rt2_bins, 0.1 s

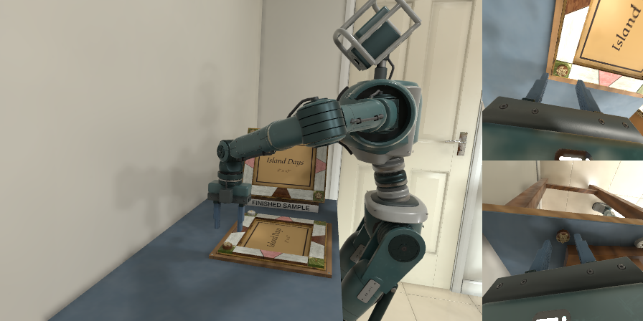R 511 -307 33, -8 23 -97, -94 -34 0, 44. L 421 338 86, 1 1 -100, -100 0 -1, 54. Base. Camera 174 1181 430, 25 -95 -18, -97 -26 4

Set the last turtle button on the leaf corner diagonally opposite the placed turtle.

0 128 128 125 128 128 128 152 128 128 128 128 128 128 131 128 128 128
